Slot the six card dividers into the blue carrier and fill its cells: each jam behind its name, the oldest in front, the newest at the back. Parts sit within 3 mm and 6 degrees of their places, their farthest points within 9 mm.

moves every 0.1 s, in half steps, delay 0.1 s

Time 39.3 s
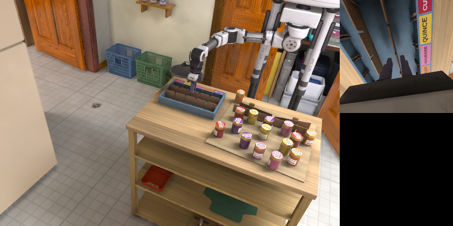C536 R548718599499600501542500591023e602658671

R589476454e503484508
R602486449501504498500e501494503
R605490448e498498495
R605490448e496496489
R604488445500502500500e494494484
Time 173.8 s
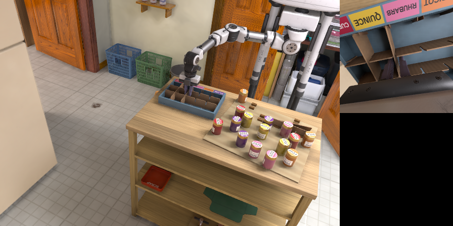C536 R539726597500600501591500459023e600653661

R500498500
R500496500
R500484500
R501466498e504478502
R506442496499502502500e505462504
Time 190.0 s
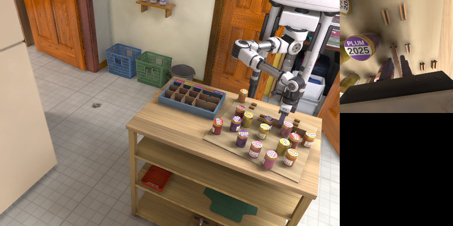C536 R659725539500600500555500584023e607658612

hold
hold
R500500500500500500478
hold
hold
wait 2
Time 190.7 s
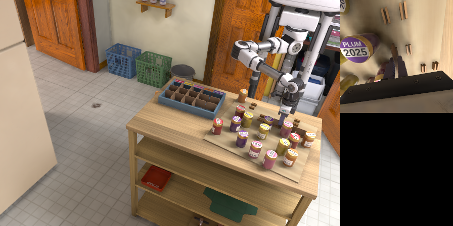C536 R659726539500600500555500584002e607658611

hold
R500498500
R500488500
R500476500
R500466500
R500462500e503472499
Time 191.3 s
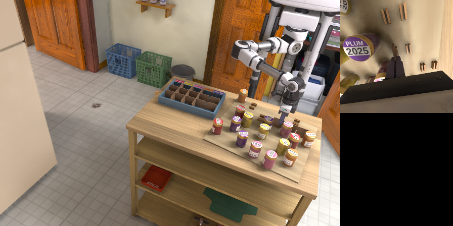C536 R659722539500600500555500584002e607656612

R500474500e503476499
R500488500e499492502
hold
hold
hold
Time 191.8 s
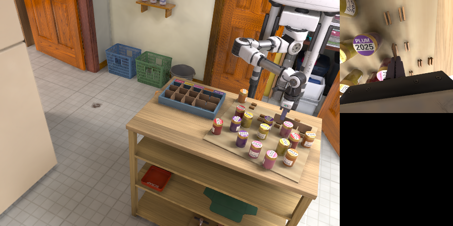C536 R659718539500600500555500584002e607654612

hold
R500484500
R500464500
R497436501
R494420504500502500500e503454508
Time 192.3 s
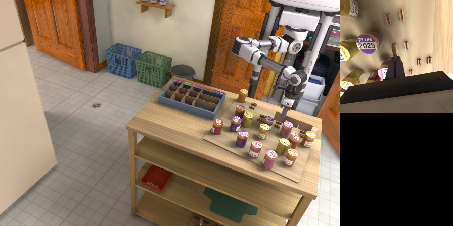C536 R659712539500600500555500584002e607651612

R478430514500510500500e497456525
R459452525500520500500e488472543
R437478539500530500500
R422492547500536500500
R415502553502540501500
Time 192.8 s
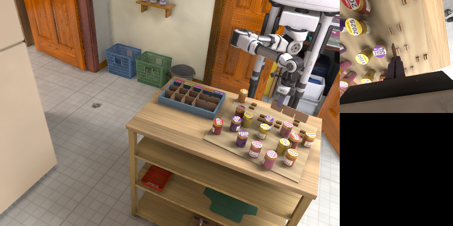C536 R648701546500600500569500572002e603645625

R414500554502540501500e484496585
R416500555500540500500e489496583
R414500554500540500500e492494587
R415500553500540500500
R415500553502540501500
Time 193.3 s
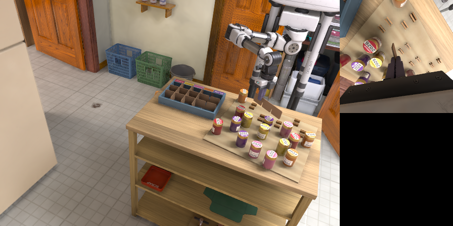C536 R626701559500600500590500544002e600645646

R415500553500540500500
R415500553500540500500e506498567
R415500553500540500500e508494562
R415500553502540501500e509494555
R414502554502540501500e510498553
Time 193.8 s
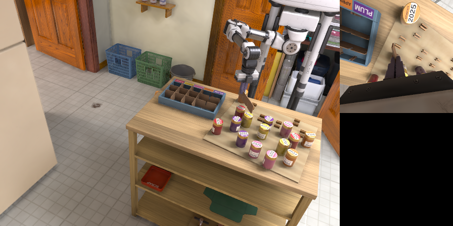C536 R605701573500600500599500510002e602645663

R414504554500540500500e511502552
R415506553499540502500e511504547
R415506553499540502500e510506540
R418508552502538501500e509504533
R421510549500536500500e509504528
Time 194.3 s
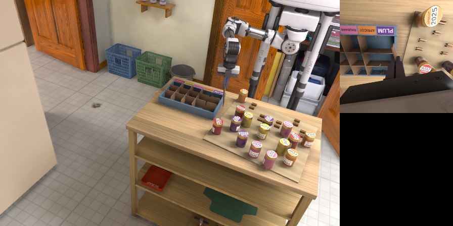C536 R584702586500600500597500476002e604646674

R434520542500532500500
R450528531500524500500
R472532518502514501500
R488528507
hold
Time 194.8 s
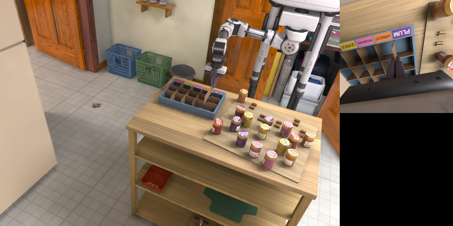C536 R573709593500600501591500459002e605650677

R500504500499500502500
hold
hold
hold
R501516498495500502500
R499530497488500506500
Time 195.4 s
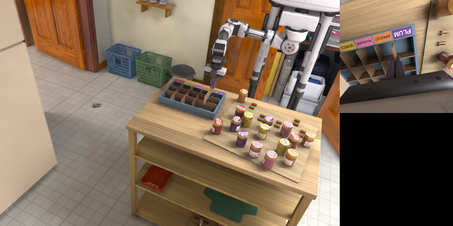C536 R573709593499600500591501459002e605651678

R500538500487500505500e509524528
R501534503488500506500
R502524505
R504514506500500500500
R501508503506500496500
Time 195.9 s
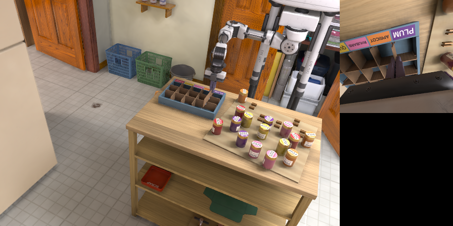C536 R573717593495600492591501459002e606655683

R501508498512500493500
R499514497514500493500
R498518495511500496500
R499528497
R501534498
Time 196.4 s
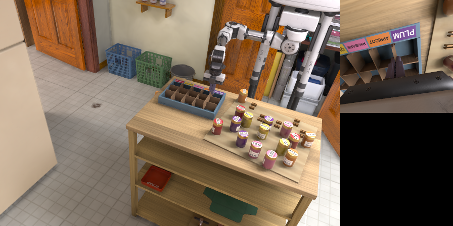C536 R573720593499600500591501459002e604656677

R500532500
R500522500
R500512500
hold
hold
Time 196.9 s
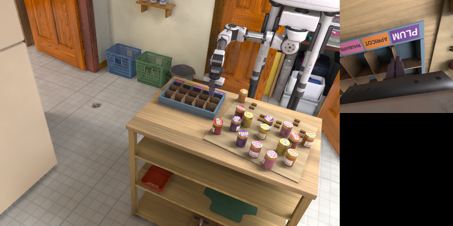C536 R573725593499600500591501459002e604658677

R500508500501500498521
hold
hold
R500506500500500500500
hold
R500498500
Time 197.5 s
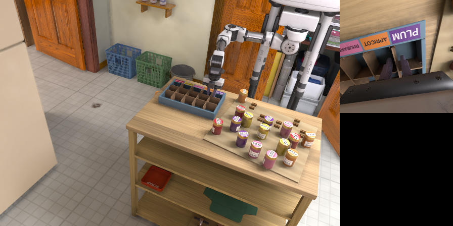C536 R573726593500600501591501459023e604659677

R498490499
R498474499e500482500
R502448496e501466498
R505424494e502454496
R519424478500498500540
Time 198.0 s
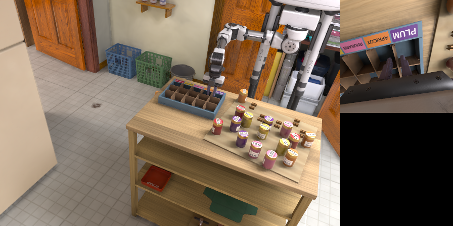C536 R573719593499600500591501458023e604653677

R537436451500496500540
R559460428501496498540
R568474413500496500538e485482438
R572480408500496500500e486482427
R576486405500496500500e488484419
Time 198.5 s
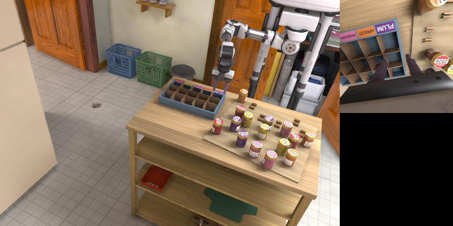C536 R585706577499600500592501461065e602647664

R576490405500496500500e490492413
R576496405500496500500e494494411
R576500405500496500500e497500408
R574500405498496499500e502502408
R568506413498496499500e506504412
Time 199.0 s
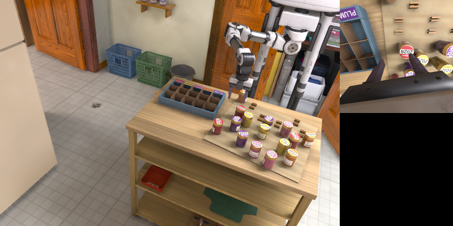C536 R604704554499600501593501464067e600646641

R557514427500496500500e508506426
R539522450500496500500e507508448
R522526473
R507520490
hold
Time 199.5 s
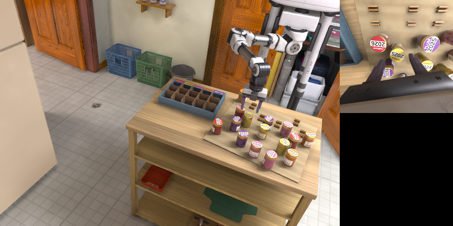C536 R615709540499600501594501467067e602648629

R500502500
hold
hold
R500524500
R501546503
R501552503
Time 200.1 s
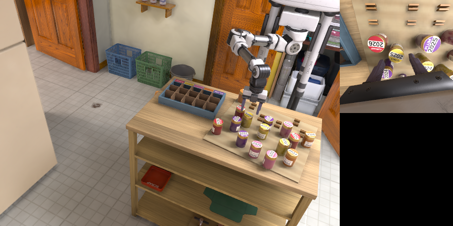C536 R615712540500600500594500467067e602651629

R500536500
R500518500
R500506500
hold
R500500500500500500460
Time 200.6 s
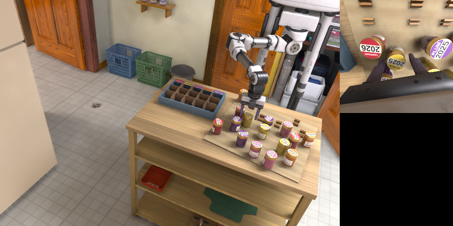C536 R615719540500600500594500467067e601654629

R500500500500500500460
R500500500500500500460
hold
R500500500500500500460
R500500500500500500490
R500498500500500500490
R500484500500500500490
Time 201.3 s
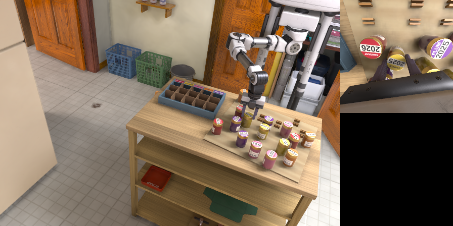C536 R615719540500600500594500467047e601654629

R500464500e502476501
R500430500e504460502
R498404499e505450503
R494400504e506452505
R483412512500496500500e505460513
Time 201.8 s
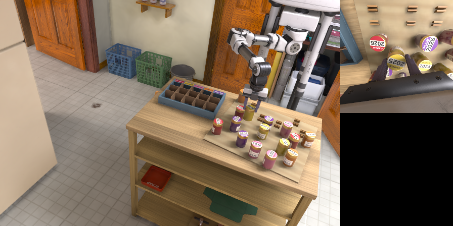C536 R614702540499600500594501467047e602645630

R459442529500490500500e499478530
R434468546500484500500e494492546
R413492558500480500500e491504560
R406498564500478500500e492508563
R404502567500478500500e495508562
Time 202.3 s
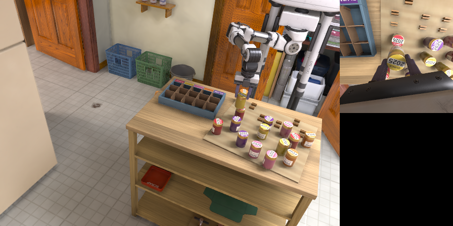C536 R598694552500600500598500480047e601643641

R404502567500478500500e498506556
R404504567500476500500
R402502566502476501500
R402504566502476501500e501508536
R405504565500478500500e502508534
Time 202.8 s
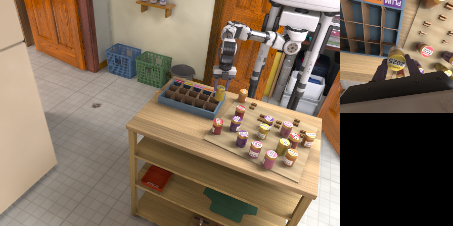C536 R573695568500600501600500500047e601645653

R405504565500478500500e503506530
R405504565499476502500e499510520
R402504566501476503500e500508513
R403504565500476500500e500506504
R405504565500478500500e499506497
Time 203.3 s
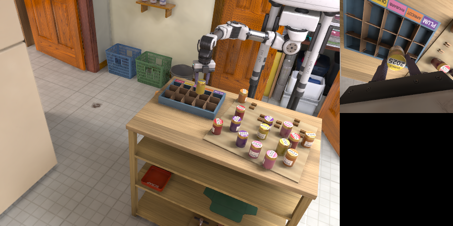C536 R549696585500600500598500520047e601648658

R408506563500478500500e500508491
R421512553501480503500e499508488
R439520540501484503500e495512482
R464524525e496508489
R483522512500496500500
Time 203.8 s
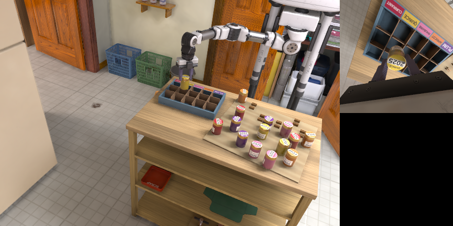C536 R532700597500600501594500534047e600650655

R495512502
hold
hold
hold
R502526501
R502554501
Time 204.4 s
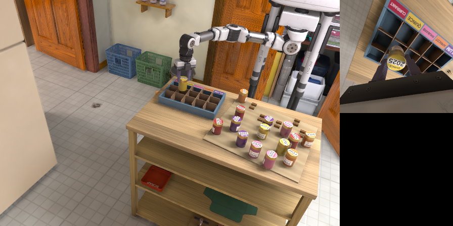C536 R531702597500600501594500535047e600651655

R502574501
R500566500
R500546500
R500526500500500500519
hold
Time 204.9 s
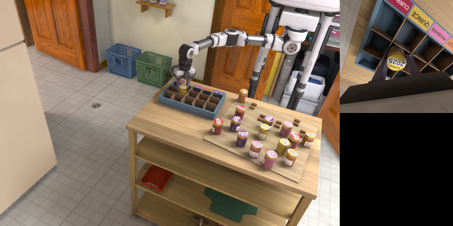C536 R531717597500600501594500535047e600659656

hold
hold
hold
hold
hold
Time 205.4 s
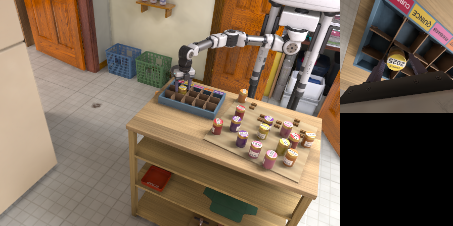C536 R531718597500600501594500535066e600659656

hold
R500486500
R503468499e500476500
R514452489
R528448478
R554464457
R575484440
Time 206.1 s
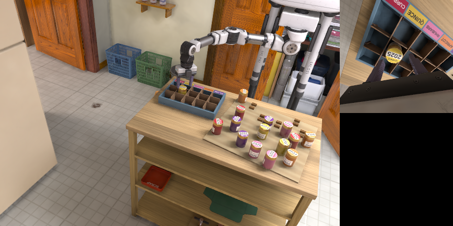C536 R535709594500600501594500535066e600654657

R587496428e501494503
R590498428e499494493
R590498428e500492487
R590500428e499496479
R590496428
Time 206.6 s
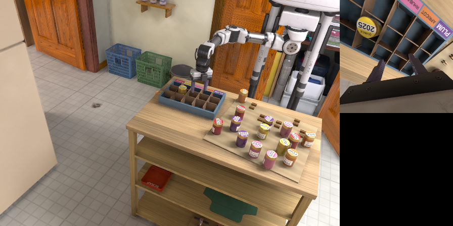C536 R557708577499600501594500535066e600653655

R590496428
R590498428
R589498429e499494455
R589498429e501490452
R589498429e503492448
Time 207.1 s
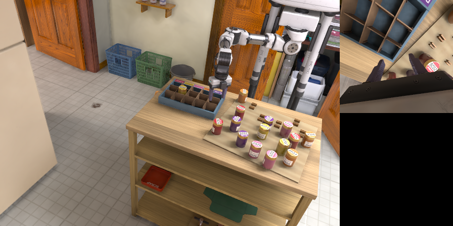C536 R579707559500600501594500535066e600652645

R590498428e503502442
R590498428e506500436
R590498428e509496434
R590498428e513496431
R590496428e516496428
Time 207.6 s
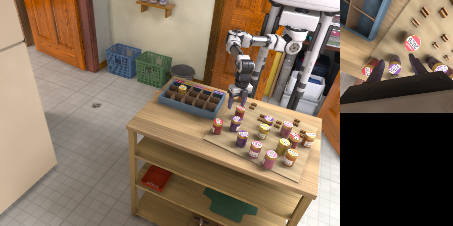C536 R601706541500600501594500535066e602651629

R590498428e520498425
R587498428e524500421
R584500431e527500424
R572506441e526502435
R557514454
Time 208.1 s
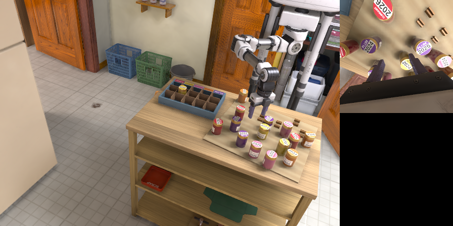C536 R623706523500600501594500535066e608651610

R536518471
R518518484
R506512496
hold
R500500500
